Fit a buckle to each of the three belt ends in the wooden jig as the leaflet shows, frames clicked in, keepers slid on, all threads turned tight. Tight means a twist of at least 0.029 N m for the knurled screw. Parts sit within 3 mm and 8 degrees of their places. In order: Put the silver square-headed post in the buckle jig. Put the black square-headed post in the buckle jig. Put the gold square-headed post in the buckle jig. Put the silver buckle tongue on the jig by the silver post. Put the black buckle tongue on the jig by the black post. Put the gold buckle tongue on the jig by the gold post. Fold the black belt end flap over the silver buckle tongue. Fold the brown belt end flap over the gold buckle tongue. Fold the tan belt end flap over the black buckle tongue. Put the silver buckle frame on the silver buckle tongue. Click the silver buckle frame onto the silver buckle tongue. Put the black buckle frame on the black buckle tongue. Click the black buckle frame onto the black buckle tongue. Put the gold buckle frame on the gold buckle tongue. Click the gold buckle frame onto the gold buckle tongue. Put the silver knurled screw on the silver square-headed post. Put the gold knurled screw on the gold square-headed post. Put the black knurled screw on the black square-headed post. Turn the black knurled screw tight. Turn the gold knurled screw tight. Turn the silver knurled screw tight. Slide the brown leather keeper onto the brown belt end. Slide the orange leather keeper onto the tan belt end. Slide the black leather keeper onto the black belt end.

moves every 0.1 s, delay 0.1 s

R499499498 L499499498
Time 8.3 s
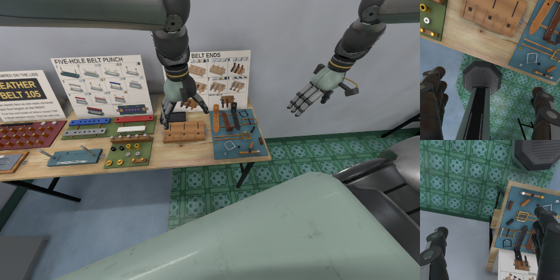C555 R598595360500600501407500463126t500425645i523574647m500574647r477574647e617503289 L478589339500600500593500536126t500576645i523426647m500426647r477426647e427502284 E479555

R499496498 L499496498
R500489498e499491502 L499489499e502492501
R500481499e499483502 L500482499e502483501
R499478499e499479503 L500479498e502480502
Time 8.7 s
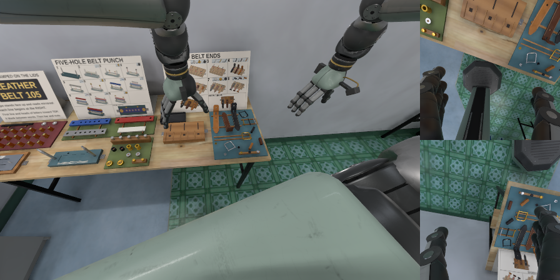C555 R598594360500600500407500463126t500425645i523574647m500574647r477574647e617504289 L478588339500600500593500536126t500576645i523426647m500426647r477426647e427503284 E479555

R499481498e500481503 L499482497e502482502
R499488498e500488503 L499489498e501489502
hold
hold
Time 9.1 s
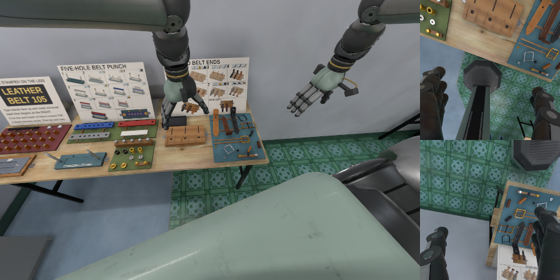C555 R597595360500600501407500463126t500425645i523574647m500574647r477574647e618503290 L478590339500600500593500536126t500576645i523426647m500426647r477426647e427503285 E479555

hold
hold
R500498498
B503502497
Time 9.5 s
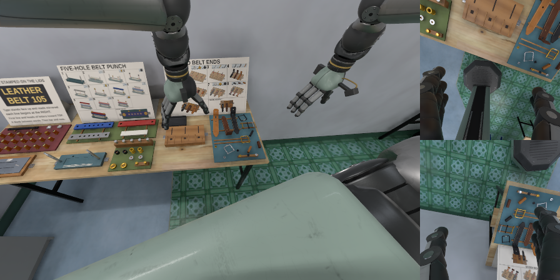C555 R597595360500600501407500463126t500425645i523574647m500574647r477574647e617503289 L478590339500600500593500536126t500576645i523426647m500426647r477426647e427503284 E479555

B512508489
B525516479
B536522469
B543526463
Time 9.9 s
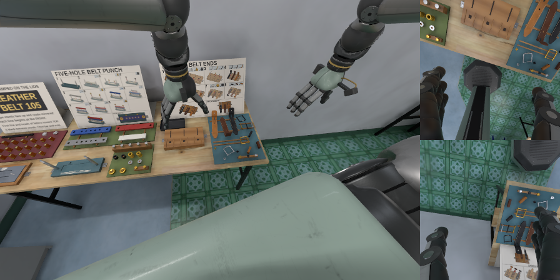C555 R597595361500600501407500463126t500425645i523574647m500574647r477574647e616503291 L477589340499600501593500536126t500576645i523426647m500426647r477426647e426503284 E479555

B547529460
B546528461
B540524465
B529518474
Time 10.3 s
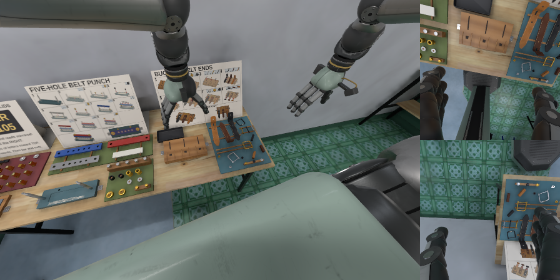C555 R598595360500600500407501463126t500425645i523574647m500574647r477574647e620503289 L478590339500600500593500536126t500576645i523426647m500426647r477426647e429503282 E479555

B518511484
hold
hold
hold
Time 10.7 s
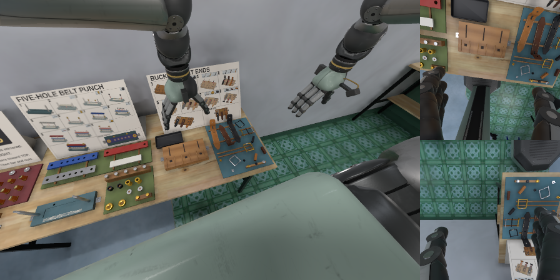C555 R598595359500600500407500464126t500425645i523574647m500574647r477574647e619503288 L479590338500600500593500536126t500576645i523426647m500426647r477426647e428502284 E479555

hold
hold
hold
hold
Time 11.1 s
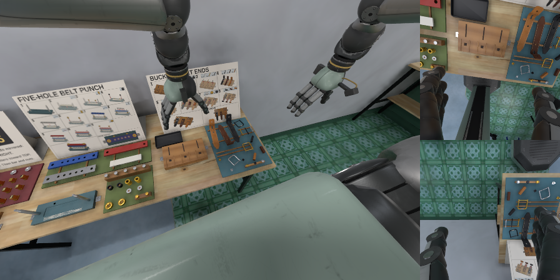C555 R597595360500600500407500463126t500425645i523574647m500574647r477574647e617503290 L478590339500600500593500536126t500576645i523426647m500426647r477426647e427503285 E479555

hold
hold
hold
E499499
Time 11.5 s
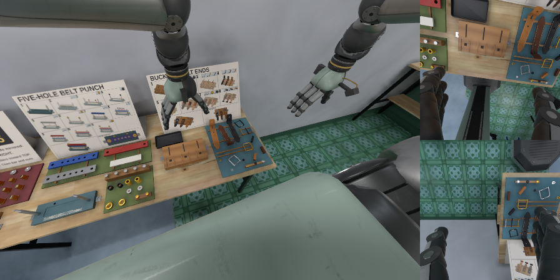C555 R598595360500600501407500463126t500425645i523574647m500574647r477574647e617503289 L478589339500600500593500536126t500576645i523426647m500426647r477426647e426503285 E479555

E496497
E494496
hold
hold
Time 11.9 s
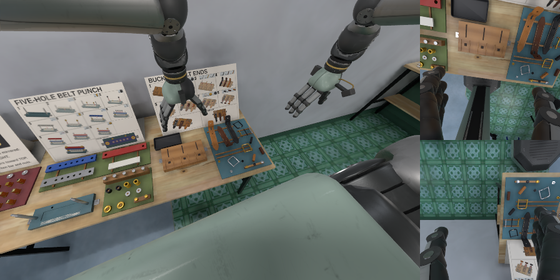C554 R596595361500600500408500462126t500425645i523574647m500574647r477574647e617503291 L476590338500600500593500538126t500576645i523426647m500426647r477426647e426503283 E478554

hold
hold
hold
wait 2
L487500491e492493492
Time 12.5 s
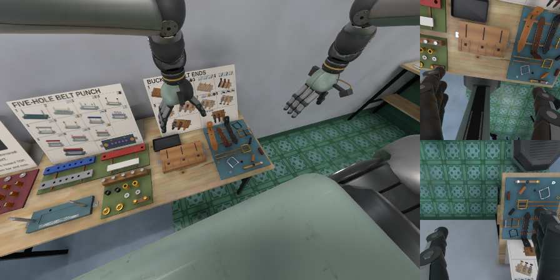C554 R595595362500600500408500461126t500425645i523574647m500574647r477574647e616503292 L476590338500600500592500538126t500576645i523426647m500426647r477426647e426503283 E478554

L474500482e478489485
L463499474e465492481
L456499470e459496479
L453500469e457497475
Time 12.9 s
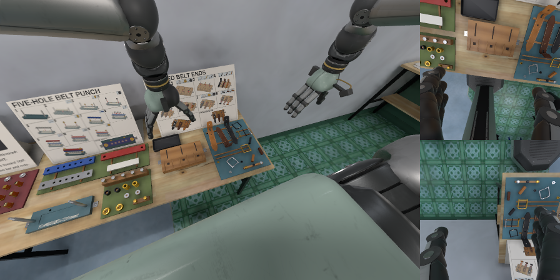C554 R595595362500600500408500461126t500425645i523574647m500574647r477574647e616503292 L464590330500600501592500538126t500576645i523426647m500426647r477426647e416499277 E478554

L454500469
L455500469
L455500469
L454500469
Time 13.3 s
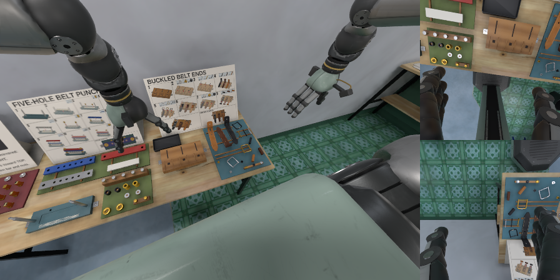C554 R595595362500600500408500461126t500425645i523574647m500574647r477574647e616504292 L444590317500600501592500538126t500576645i523426647m500426647r477426647e397499264 E478554

L454500469
L454501469e471505462
L454501469e473506461
L454500469e475509460
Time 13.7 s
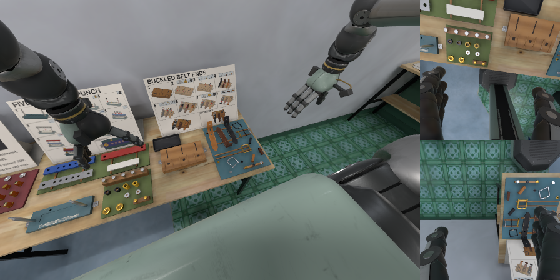C554 R595595362500600500408500461126t500425645i523574647m500574647r477574647e617503292 L425591304500600501592500538126t500576645i523426647m500426647r477426647e382501248 E478554

L454500470e476512460
L455500470e479515460
L455500470e484512459
L459501472e490508462
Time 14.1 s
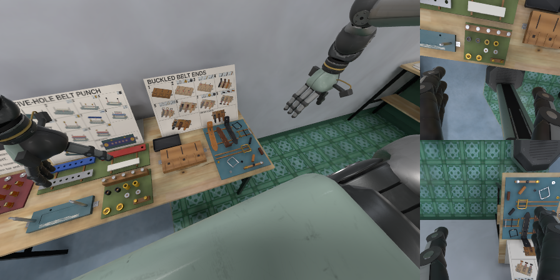C554 R595595362500600500408500461126t500425645i523574647m500574647r477574647e617504292 L405591291500600501592499538126t500576645i523426647m500426647r477426647e371507229 E478554

L464500475e492509468
L471500480e493510477
L479500486
L489500493
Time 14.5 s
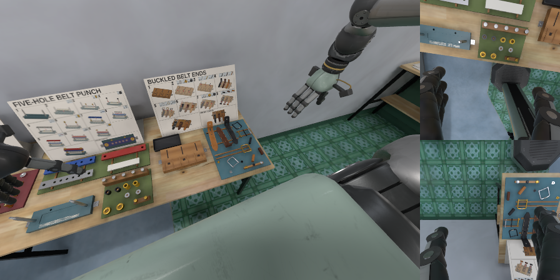C554 R595595362500600501408500461126t500425645i523574647m500574647r477574647e617504293 L390592282500600501592499538126t500576645i523426647m500426647r477426647e367512213 E478554

hold
L500499499
hold
hold
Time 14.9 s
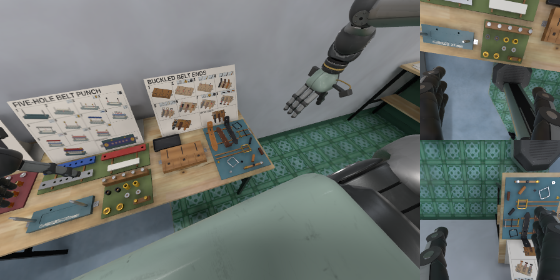C554 R595596362500600500408500461126t500425645i523574647m500574647r477574647e617504292 L389592281500600500592500538126t500576645i523426647m500426647r477426647e366513211 E478554

hold
L499499498
hold
L500499498
hold
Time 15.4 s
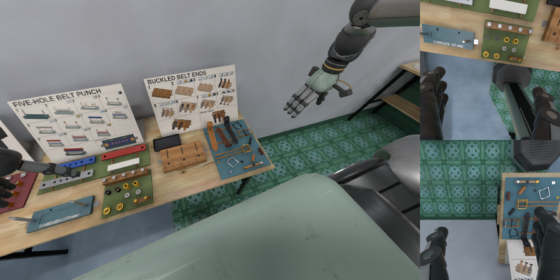C554 R595595362500600501408500461126t500425645i523574647m500574647r477574647e617504292 L389592281500600500592500538126t500576645i523426647m500426647r477426647e366513211 E478554

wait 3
R500501498500501501500
R501504498500503502500
R502507497500504504500
R502509497500505505500
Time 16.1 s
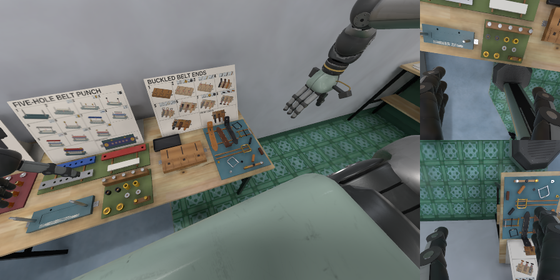C554 R596597362498600500407498464126t500425645i523574647m500574647r477574647e618505292 L389592281500600500592500538126t500576645i523426647m500426647r477426647e366513211 E478554

R501512496500507506500
R499514496499508507500
R497517496499508508500e514524499
R494520496498509509500e515528499
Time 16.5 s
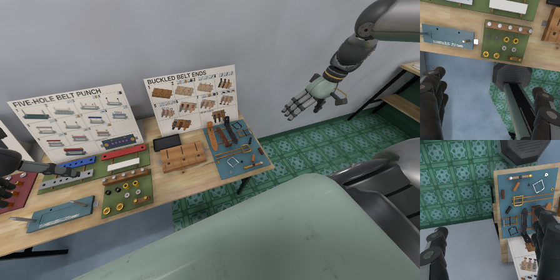C554 R595603361488599500404489474126t500425645i523574647m500574647r477574647e622511291 L389592281500600500592500538126t500576645i523426647m500426647r477426647e366513211 E478554

R491523496498509510500e515531499
R487525496497509511500e514534501
R480527497496509512500e512537504
R474529498495509513500e509540507
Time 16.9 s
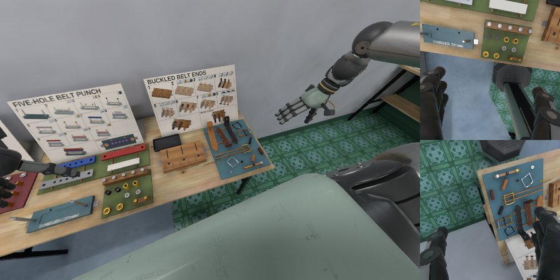C554 R590613360472596499405472488126t500425645i523574647m500574647r477574647e629524290 L388592281500600500592500538126t500576645i523426647m500426647r477426647e366513211 E478554

R468529499495508513500e507543508
R460529499494507513500e503545512
R453527499493506513500e498545516
R446525499492504512500
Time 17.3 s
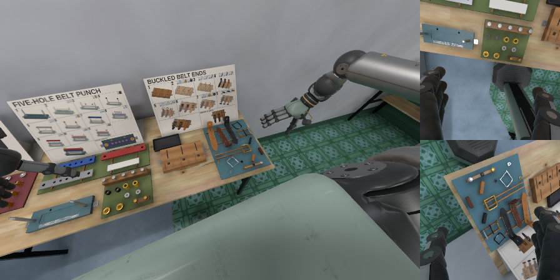C554 R574626360454588494411454503126t500425645i523574647m500574647r477574647e632542294 L388591281500600500592500538126t500576645i523426647m500426647r477426647e366513211 E478554

R439521500492502512500e488543525
R434517499492501511500e483538527
R428512497492499510500e477536531
R423509493491497509500e470535535
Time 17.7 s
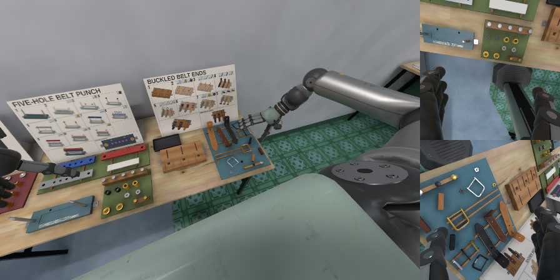C554 R547635359439578485421440512126t500425645i523574647m500574647r477574647e627560304 L388591281500600500592500538126t500576645i523426647m500426647r477426647e366513211 E478554

R422503491492495507500e465527536
R421499489493494505500e460521538
R422495486494493503500e456514538
R424492481495491500500e451507538
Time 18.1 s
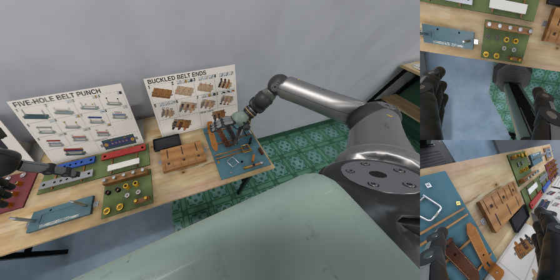C554 R513636355434569471426435514126t500425645i523574647m500574647r477574647e612573319 L389592281500600500592500538126t500576645i523426647m500426647r477426647e366513211 E478554

R429490478497490498500e448499537
R434489476498490497500e447492534
R440488475500490495500e445486531
R447488475502490493500e444482526
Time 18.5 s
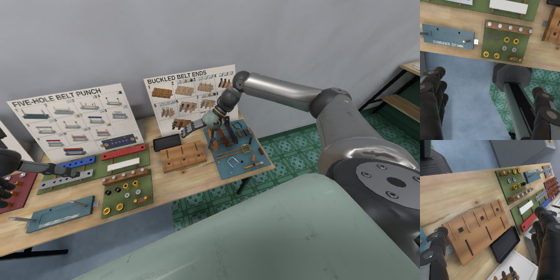C554 R483632345442569458422438506126t500425645i523574647m500574647r477574647e591573335 L389592280500600500592500538126t500576645i523426647m500426647r477426647e367513211 E478554

R453489476503491491500e443475522
R460492477505492490500e445471517
R467493480507492490500e448469511
R472494483508493490500e449467508
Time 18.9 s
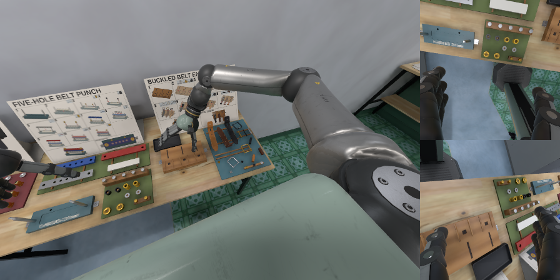C554 R463629335458579455414450491126t500425645i523574647m500574647r477574647e567563344 L389592280500600500592500538126t500576645i523426647m500426647r477426647e367513211 E478554

R478495486509494489500e451465503
R483496489511495489500e454465498
R487496494512497490500e459464494
R491497498512498490500e463467492
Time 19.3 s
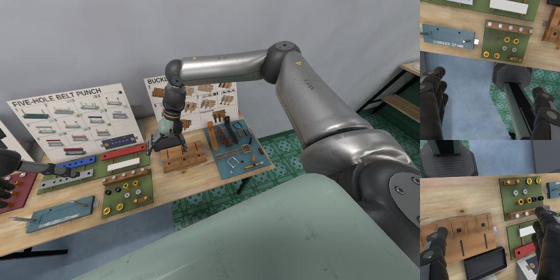C554 R454628330476590464408466478126t500425645i523574647m500574647r477574647e546548345 L389592280500600500592500538126t500576645i523426647m500426647r477426647e367513211 E478554

R494497501512498491500e464470489
R496496503511498492500e469473488
R497496505511499493500e473475487
R499496506511500493500e474477486
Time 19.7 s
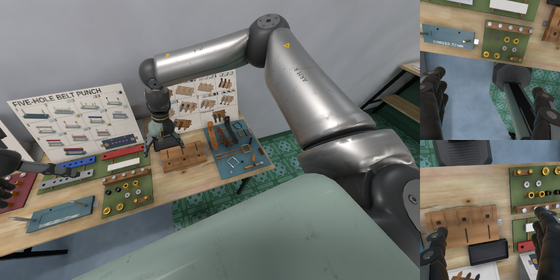C554 R451627331489597480406483471126t500425645i523574647m500574647r477574647e532534341 L389592280500600500592500538126t500576645i523426647m500426647r477426647e367513211 E478554

R500495507510500494500e477480486
R500495507509500495500e482484488
R501495506508500496500e484487489
R501496505506501497500e487490491
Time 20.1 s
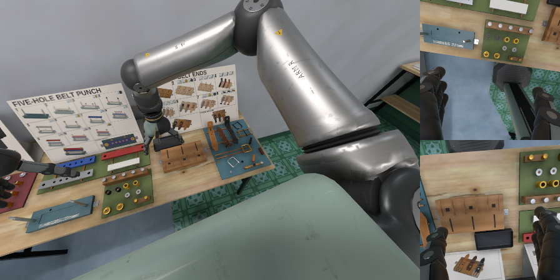C554 R451625335497600494405496470126t500425645i523574647m500574647r477574647e523525335 L389592280500600500592500538126t500576645i523426647m500426647r477426647e367513211 E478554

R501497504504501498500e491493493
R501498502503500499500e493496495
R502498501
hold
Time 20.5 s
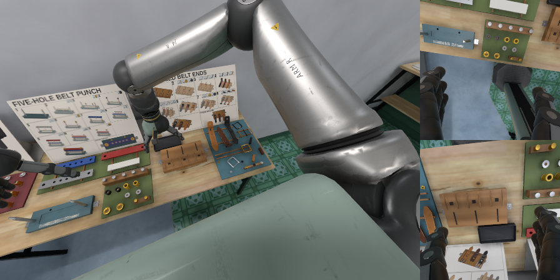C554 R450624337500600500405500470126t500425645i523574647m500574647r477574647e519521332 L389592280500600500592500538126t500576645i523426647m500426647r477426647e367513211 E478554

hold
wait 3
R502499498
hold
hold
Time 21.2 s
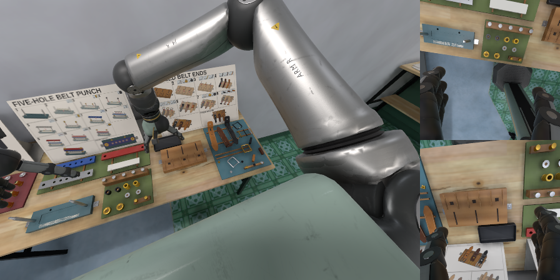C554 R451624336500600500405500470126t500425645i523574647m500574647r477574647e519521332 L389592280500600500592500538126t500576645i523426647m500426647r477426647e367513211 E478554

hold
Ri500502499r500502499
Ri500510496r500510496
Ri500517491r500517491
Ri500516491r500516491
Ri500516490r500516490
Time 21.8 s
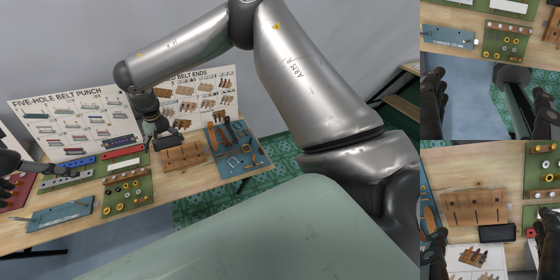C554 R451624336500600500405500470126t500425645i523582643m500574647r477582643e519521332 L389592280500600500592500538126t500576645i523426647m500426647r477426647e367513211 E478554

Ri500515489r500515489
hold
hold
hold
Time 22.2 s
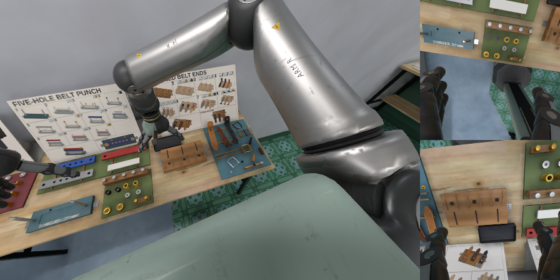C554 R451624336500600500405500470126t500424645i523600632m500574647r477600632e519521332 L389592280500600500592500538126t500576645i523426647m500426647r477426647e367513211 E478554

R506501499t500504500m500497500
R510503498t500507500m500493500
R514504497t500510500m500490500
R517505497t500511500m500490500
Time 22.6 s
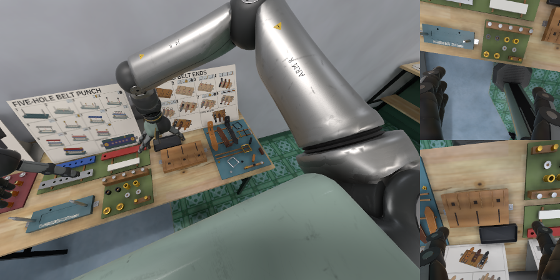C554 R453625336500600500405500470125t500428645i523602629m500570647r477602629e521521333 L389592280500600500592500538126t500576645i523426647m500426647r477426647e367513211 E478554

R519507497500499500500t500510500m500490500
R521508497t500508500m500489500
R522508496t500506499m500489499
R523508496t500505499m500489499
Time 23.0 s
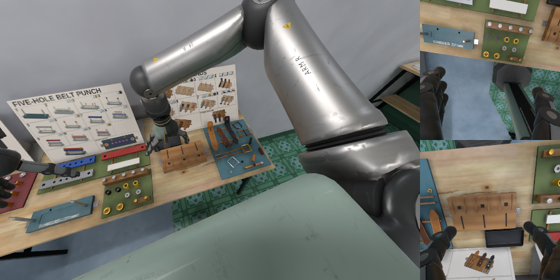C554 R460628335500600500405500469101t500439646i523602629m500558647r477602629e527522336 L389592280500600500592500538126t500576645i523426647m500426647r477426647e367513211 E478554

R523508496t500506500m500489500
R523508496500499501500t500507500m500489500e517501505
R523509496t500508500m500489501e516501504
R523509496t500509500m500488500
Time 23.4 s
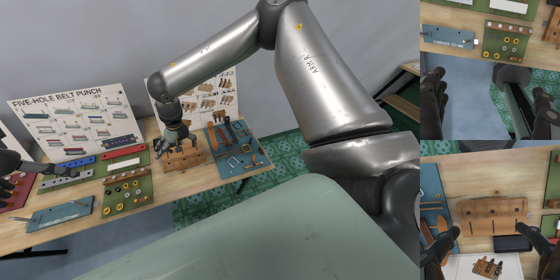C554 R469632334499600500405499469082t500445645i523602629m500545647r477602629e535523338 L389592280500600500592500538126t500576645i523426647m500426647r477426647e367513211 E478554

R523508496t500509500m500488500
R523508496t500509500m500488500
R523509496t500509500m500488500
R523509496500499500500t500509500m500488500
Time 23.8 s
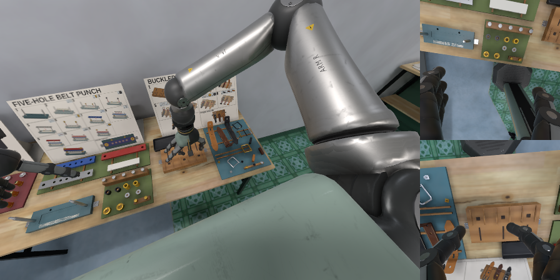C554 R479636332499600500405499468060t500454645i523602629m500531647r477602629e542524340 L389592280500600500592500538126t500576645i523426647m500426647r477426647e367513211 E478554

R523508496t500509500m500488500
R523508496t500510500m500495500
R523509496t500512500m500494500
R523509496t500512500e517503502
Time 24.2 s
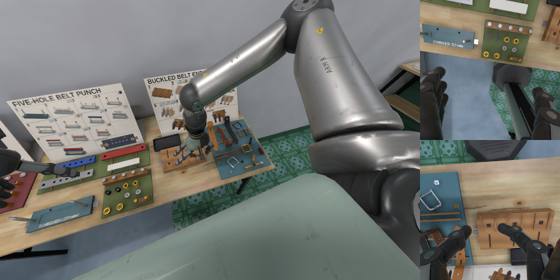C554 R488640331499600500405499468037t500464645i523602629m500519647r477602629e550527342 L389592280500600500592500538126t500576645i523426647m500426647r477426647e367513211 E478554

R523509496499499501500t500513500e516502500
R522508496t500513500e519506501
R523508496t500504499m500493498e521513502
R523508496t500512495i500496503m500480491r500496503e523518502
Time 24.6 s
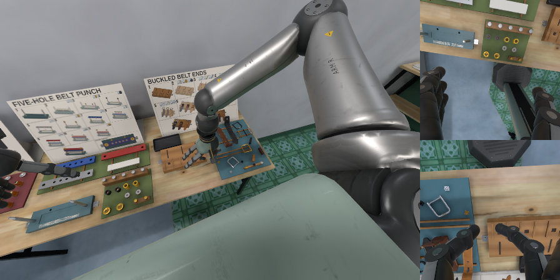C554 R497644329498600499406498467021t500477646i523602629m500516647r477602629e557529342 L389592280500600500592500538126t500576645i523426647m500426647r477426647e367513211 E478554

R522509496t500503500i500501500m500501500r500501500e526521502
R523509496500499500500m500506502e525521500
R523509496t500499502e522515498
R522508496e520511497
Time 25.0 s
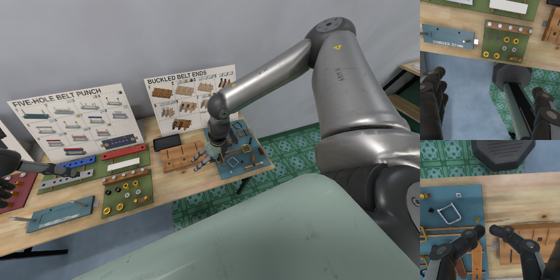C554 R507648328498600499406498466009t500483644i523602629m500510645r477602629e569537343 L389592280500600500592500538126t500576645i523426647m500426647r477426647e367513211 E478554

R521508496e523513497
R521510495e525519496
R522511496500499500500
R520510496
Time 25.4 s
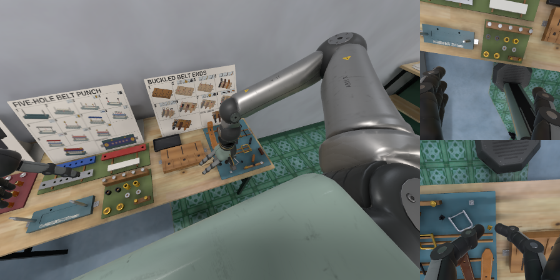C554 R516653327498600499406498466015t500482645i523603629m500515647r477603629e579543341 L389592280500600500592500538126t500576645i523426647m500426647r477426647e367513211 E478554

R518510496e519513494
R515510496500500501500e519517493
R513511498e515514494
R510511498
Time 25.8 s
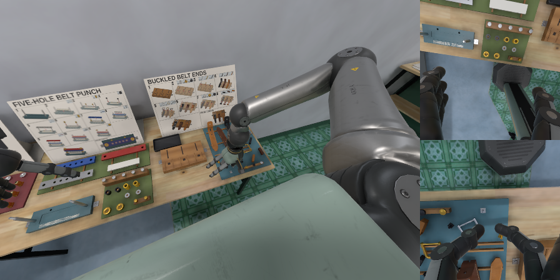C554 R524657325498600499406497465015t500482645i523603629m500515647r477603629e588549339 L389592281500600500592500538126t500576645i523426647m500426647r477426647e367513211 E478554

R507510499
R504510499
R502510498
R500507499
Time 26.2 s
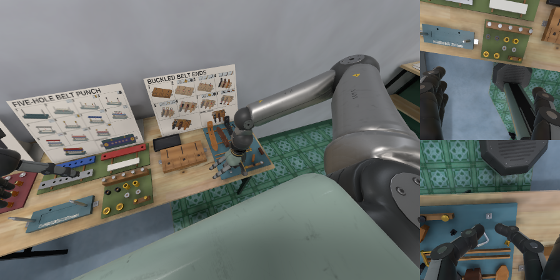C554 R527662325497600499406497465015t500482645i523603629m500515647r477603629e591552337 L389591281500600500592500538126t500576645i523426647m500426647r477426647e366513211 E478554

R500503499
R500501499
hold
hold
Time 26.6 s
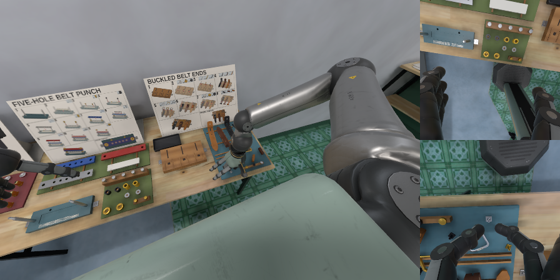C554 R527664325497600499406497465015t500482645i523603629m500515647r477603629e590554337 L389591281500600500592500538126t500576645i523426647m500426647r477426647e367513211 E478554

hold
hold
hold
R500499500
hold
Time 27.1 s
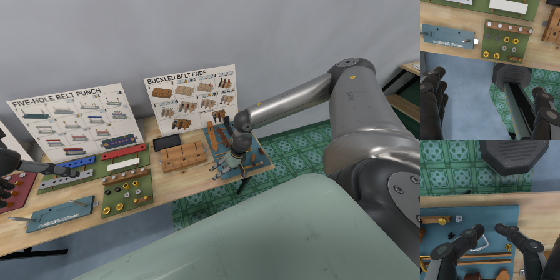C554 R527664325497600499406497465015t500482645i523603629m500515647r477603629e590554338 L389591281500600500592500538126t500576645i523426647m500426647r477426647e367513211 E478554

hold
hold
R503497500500491500500
R506495501500482500500
R510496501500474500500e512502494
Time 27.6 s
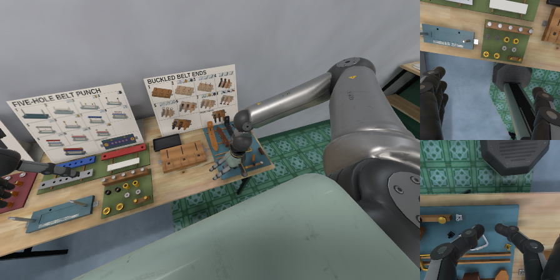C554 R527663325498600499408497460015t500482645i523603629m500515647r477603629e591553337 L389591280500600500592500538126t500576645i523426647m500426647r477426647e367513211 E478554

R512498502500469500500e513504493
R513499502500466500500
R512499503500465500500
R512499503500465500500
